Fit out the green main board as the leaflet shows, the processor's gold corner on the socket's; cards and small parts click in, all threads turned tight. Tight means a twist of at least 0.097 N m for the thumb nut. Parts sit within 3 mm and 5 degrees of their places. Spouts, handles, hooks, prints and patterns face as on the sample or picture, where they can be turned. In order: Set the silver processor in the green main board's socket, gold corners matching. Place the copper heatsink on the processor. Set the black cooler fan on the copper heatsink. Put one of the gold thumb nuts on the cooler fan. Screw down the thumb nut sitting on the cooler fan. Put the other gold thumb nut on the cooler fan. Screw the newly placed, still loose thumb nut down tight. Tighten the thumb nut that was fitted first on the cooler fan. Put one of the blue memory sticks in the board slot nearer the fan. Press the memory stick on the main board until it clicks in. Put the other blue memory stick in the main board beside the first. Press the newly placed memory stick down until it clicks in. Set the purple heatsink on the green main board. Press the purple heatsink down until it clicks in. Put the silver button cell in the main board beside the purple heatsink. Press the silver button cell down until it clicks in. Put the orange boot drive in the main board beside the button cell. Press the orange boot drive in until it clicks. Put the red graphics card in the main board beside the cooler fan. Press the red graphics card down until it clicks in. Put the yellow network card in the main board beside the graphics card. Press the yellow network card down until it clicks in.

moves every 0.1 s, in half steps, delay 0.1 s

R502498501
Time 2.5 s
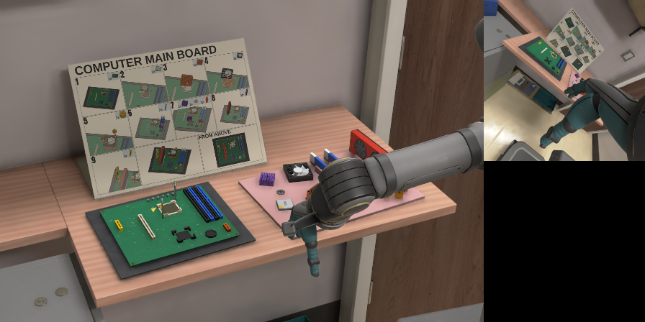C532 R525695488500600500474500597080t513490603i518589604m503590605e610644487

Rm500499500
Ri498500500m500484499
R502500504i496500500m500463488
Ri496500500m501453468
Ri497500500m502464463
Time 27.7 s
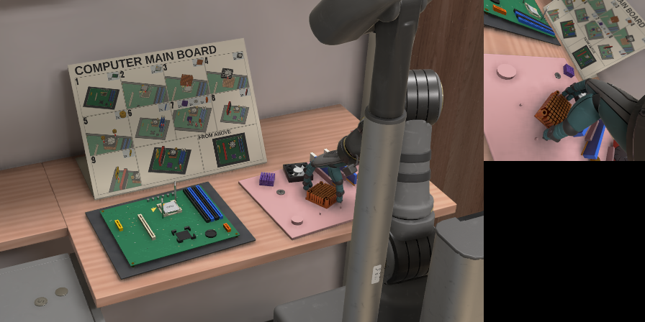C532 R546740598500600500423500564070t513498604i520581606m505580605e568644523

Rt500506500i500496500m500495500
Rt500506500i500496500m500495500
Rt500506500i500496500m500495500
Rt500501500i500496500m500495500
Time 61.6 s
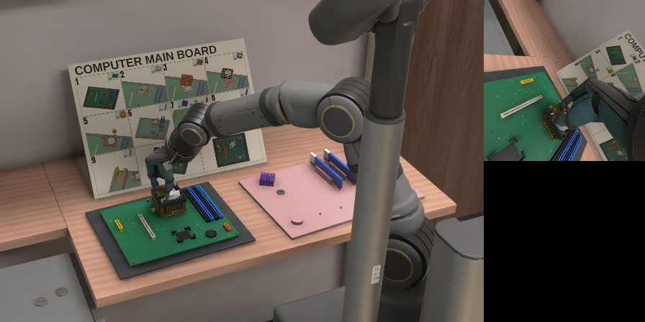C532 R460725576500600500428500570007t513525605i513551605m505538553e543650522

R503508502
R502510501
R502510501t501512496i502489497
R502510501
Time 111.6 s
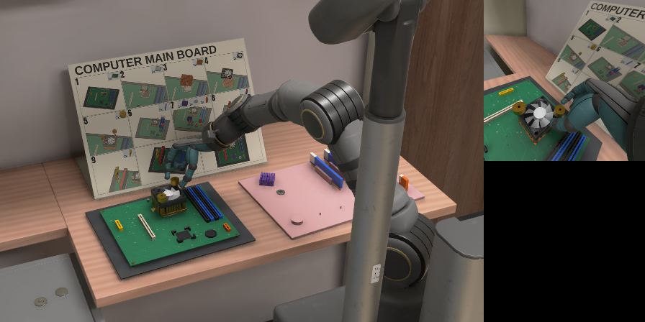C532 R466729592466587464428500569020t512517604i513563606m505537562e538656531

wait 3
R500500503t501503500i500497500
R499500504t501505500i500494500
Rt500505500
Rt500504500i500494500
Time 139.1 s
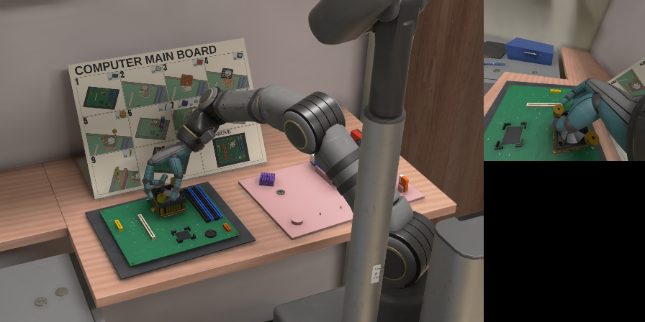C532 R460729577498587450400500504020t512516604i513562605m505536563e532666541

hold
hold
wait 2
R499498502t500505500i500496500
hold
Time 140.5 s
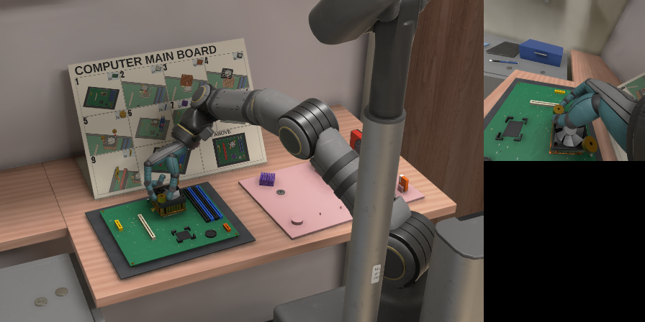C532 R460729577504587451400500493008t513524605i513553605m506536563e530671544

R504498501500532500500t501508498i501494498
R507498500498544499500t502523493i503482492m500500498
R507498500500550500500t504534485i506471484m500500497
R507498500500550500500t505536482i507469481
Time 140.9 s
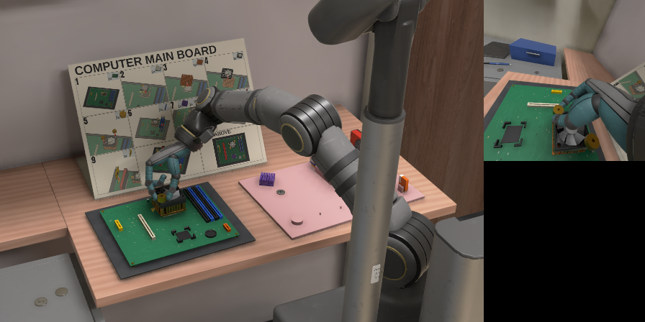C532 R460729577497587450400500506006t512525604i513550605m506537562e531666540

R506498499500550500500i507468480m500500497
R505500496500550500500m500500497
R505500496500550500500
R505500496500550500500t509533483m500500497
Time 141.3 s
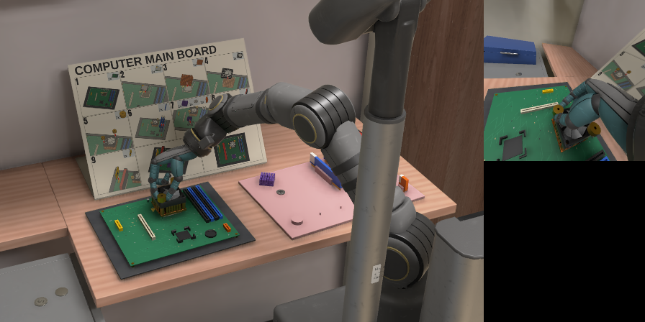C532 R460729577483586453406500534003t509527604i513550605m506537558e535659534

R502500497500548500500
R502500497500534500500
R501500498500520500500t513531484i507467480m500500498
hold
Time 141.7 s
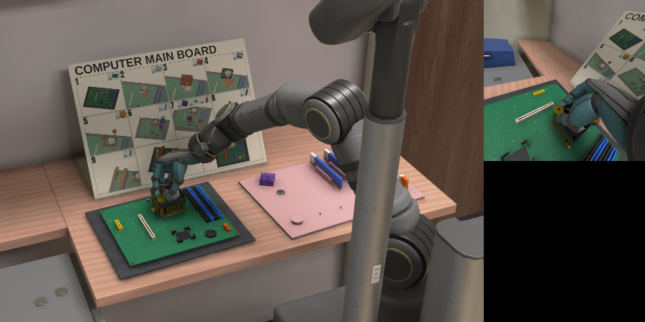C532 R460729577471587459418500558002t506529603i514550605m506537556e539654528

Rt515531484i507468481m500500498
Rt515529486i506470482m500501498
R500500500t514524490i505474487
R500500500500508500500t514529486i506470483
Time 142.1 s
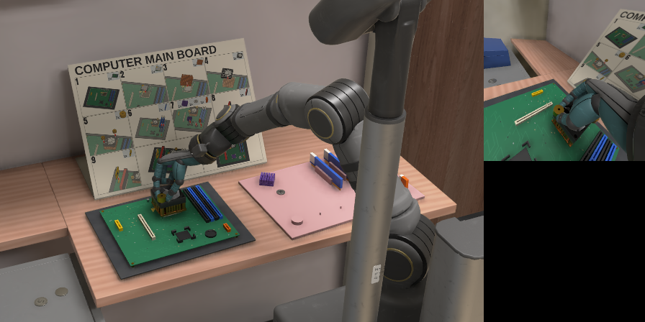C532 R460729577470587460420500560002t507529603i513550605m506537553e540653527

R501500498500524500500t514532483i507468480
R502500497500538500500
R502500497500548500500t514532483
R502500497500550500500t515532483
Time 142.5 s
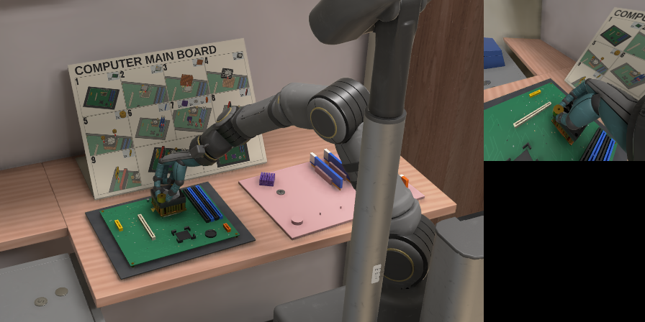C532 R460729577467587463426500568003t507529603i514550605m506538553e541652525

R502500497500552500500
R502500494500550500500
R497500490500550500500t514531483i507471483
R493500485500550500500t507528484i506473483
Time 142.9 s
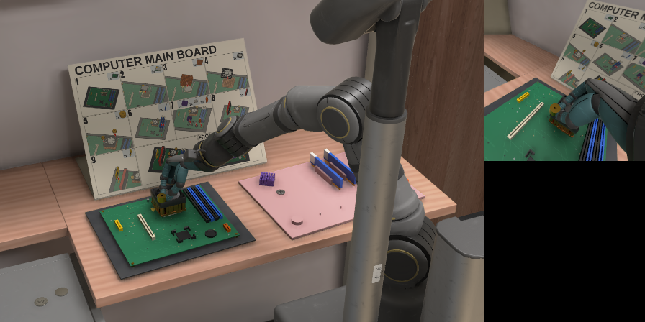C532 R462729578458587474449501586000t510533602i514545603m506538553e544649520

R493498485500550500500
R492498487502550501500e444524397
R495498486502550501500t507519489i505476484e430542379
R494494488502542501500e437548390
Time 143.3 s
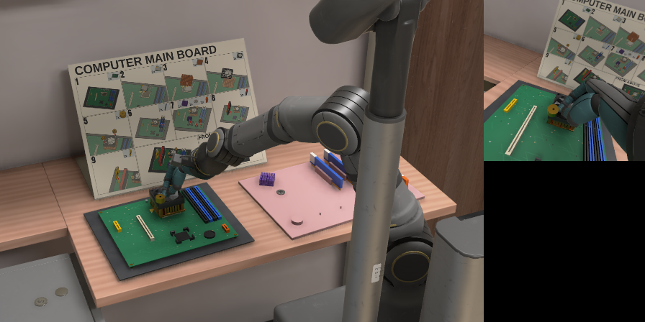C532 R462729577453587487475501597000t509543598i515541602m506538553e540650510

Rt505490507i498511504m500499510e460536423
Rt505490507
Rt505493506
Rt506504498i501491496m499500502
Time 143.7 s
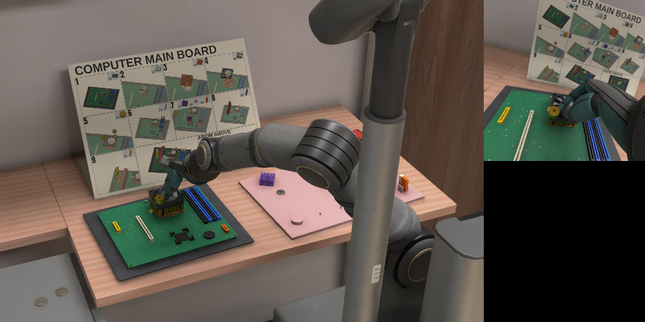C532 R461729576450587496493500600000t507541601i514545604m506536559e532656496

R502500501t508518490i505474487m500500497
Rt509526482i507467479m500500497
Ri507471481m500500497
Rt510521486i506475483m500500497
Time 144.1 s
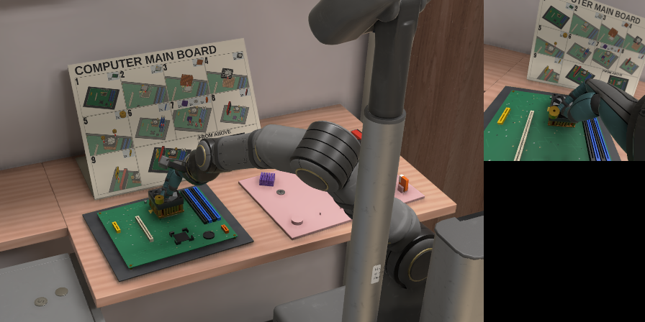C532 R461729577450587496493500600000t507545600i515541603m505537560e532656496

Ri505479485m500500498
Rt509518488m500500498
R503498500500500500500t507514492i504484489m500500498
Rt506507497i503491493m500500498
R502498501t505500501i502497498m500500498
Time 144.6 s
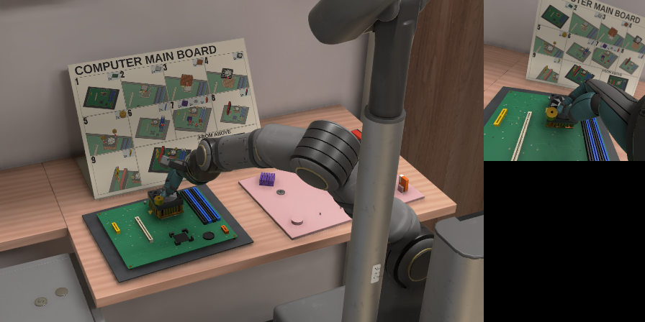C532 R462729577450587496493500600000t508547599i515536601m505539558e532656496

Rt504494503i501505502m500500498
Rt503491504i500508504m500500498
R502500501m500499498
Rm500498499
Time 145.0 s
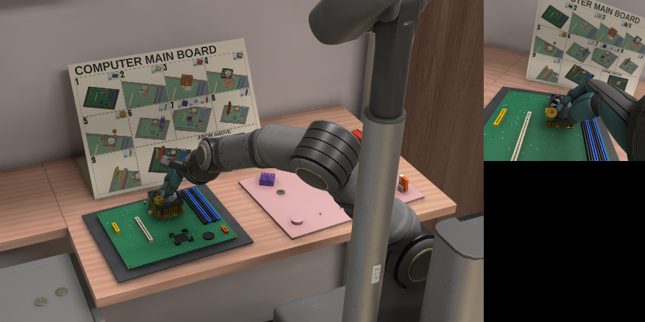C532 R461729577450587496493500600000t508543601i517540602m505539555e532656496

Rm500498501
Rt502494502i500504502
Ri501505502
Rt502492502i501506502m500500502
Rt502484503i500513503m500500504
Rt502476503i501519503m500500505
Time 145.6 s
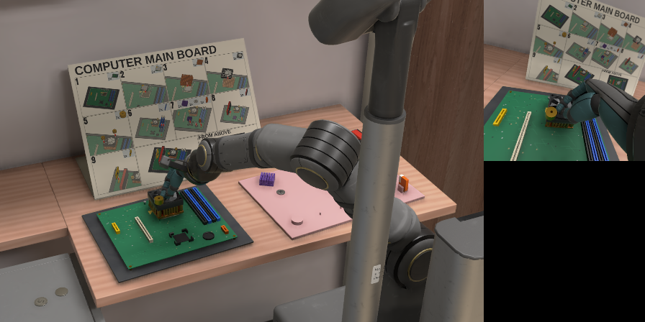C532 R462729577450587496493500600000t508541601i517542604m505537556e532656497

Rt501479502i500517501m500500505
R500500500t502481501i499511500
Rt503486500i498504499
Rt503493500
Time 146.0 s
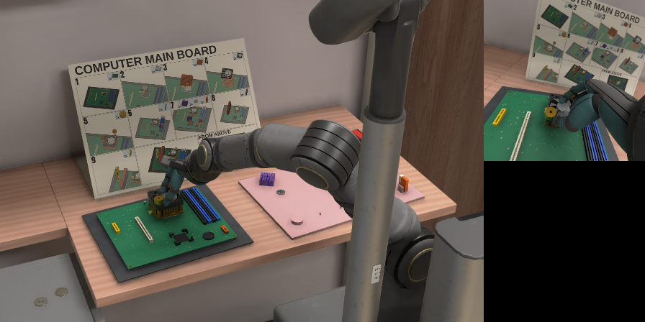C532 R462729577451587496493500600018t510518604i517562606m505537562e532656497

Rt501500500i498500500
Rt500504500i498500500
hold
hold
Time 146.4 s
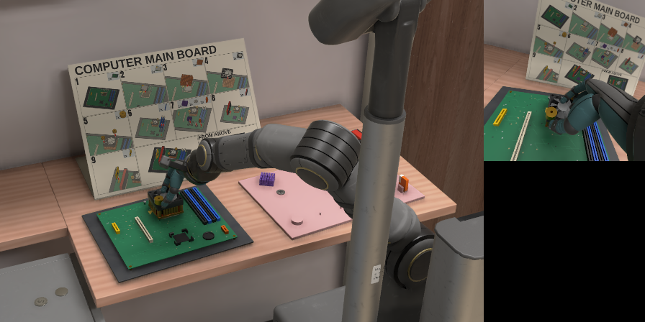C532 R462729577451587496493500600024t512514604i514563606m505537563e532656497

Ri499499500
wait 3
R500488500500498500500
R497480498500494500500
R497476498500482500500
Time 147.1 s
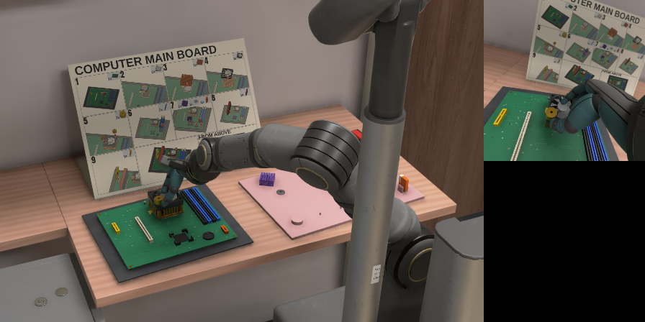C532 R462728577451587496493500600021t512516604i513562606m505537563e532656496

R499480502499468502500
R501482506499458502500
R501480506499454502500
R498478503500452500500
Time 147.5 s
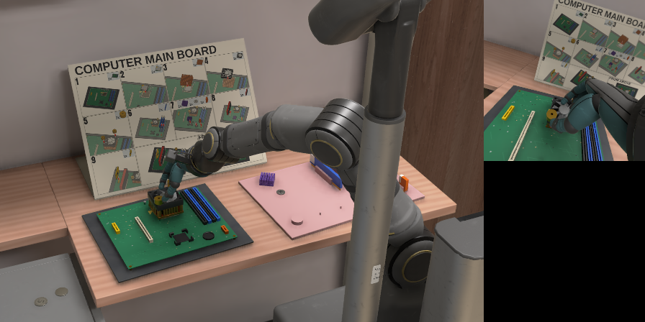C532 R461726576452587487476501597021t512516604i513562606m505537563e538651504

R497480500500452500500
R496482499500452500500
R496486499500452503500
R492490497500452503500
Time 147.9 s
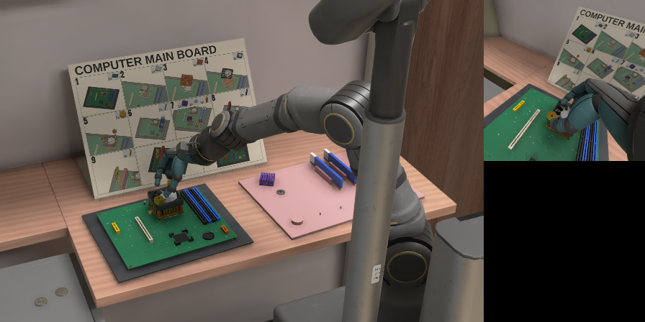C532 R461723576457587475451501587021t512516604i513562606m505537563e544648515

R492494497500452503500
R492498494499452502500
R492502494499452502500
R494508495499452502500
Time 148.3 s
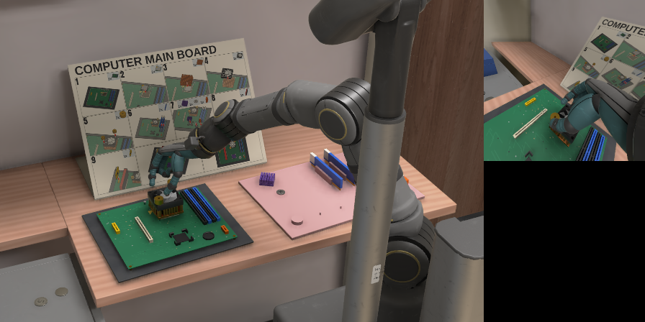C532 R459722575465587465430500571021t512516604i513562606m505537563e543649520

R496510499500452500500
R497512500500452500500
R496512502500452500500
R497514500499452502500e463536537
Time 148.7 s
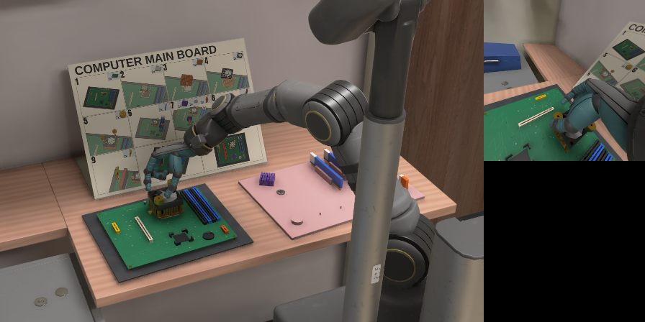C532 R459723574475587457413500549021t512516604i513562606m505537563e539653526

R499516502499454502500
R500522503500466500500
R500524503500480500500
R500518500
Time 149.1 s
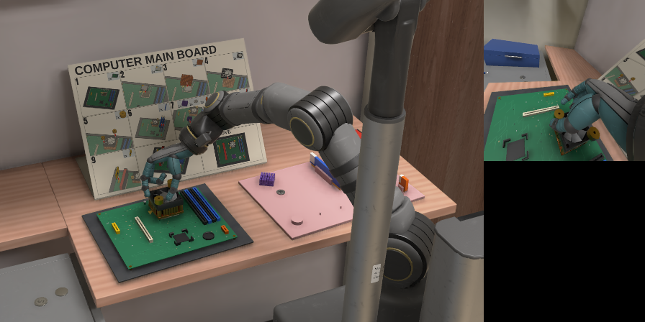C532 R458727574486587452404500527021t512516604i513562606m505537563e533659531

hold
R502502501
hold
hold
R502500501t501504501i500494500
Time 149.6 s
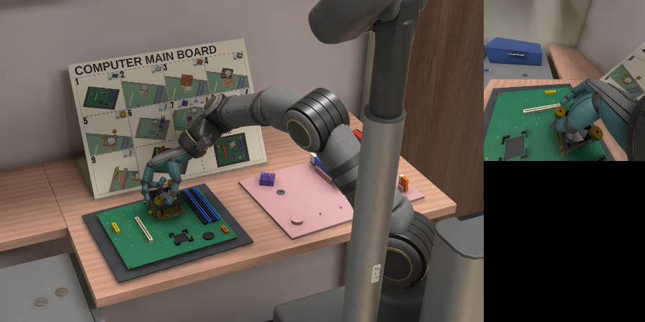C532 R458728574487587452403500525021t512516604i513562606m505537563e532660533

R500500503
Rt501504500i500494500
Rt500505500i500494500
R502500501t500505500i500494500
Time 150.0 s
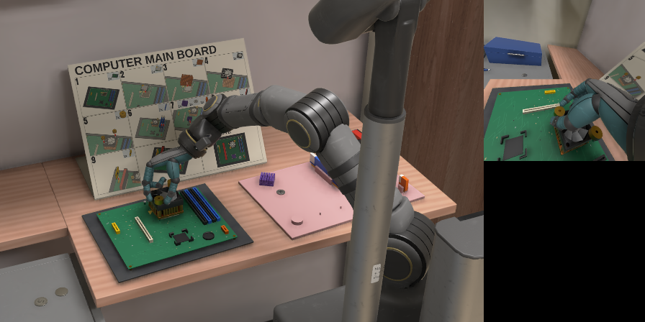C532 R458729574487587452403500526014t513520605i513556606m505537563e532660533

Rt500505500i500494500
Rt500500499i501494500
Rt500502499i500497499
Rt501515495i502485494m500500498
Rt503529489i505474486m500500497
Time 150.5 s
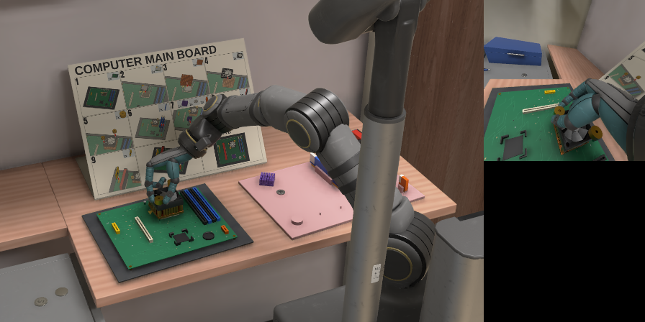C532 R458729574487587452403500526009t513522604i513550606m505537563e532661533

R503498500t504537482i507467479
R503498500i507468480m500500497
hold
Rm500500497
Rt506535483
hold
Rm500500498
R503500500500510500500
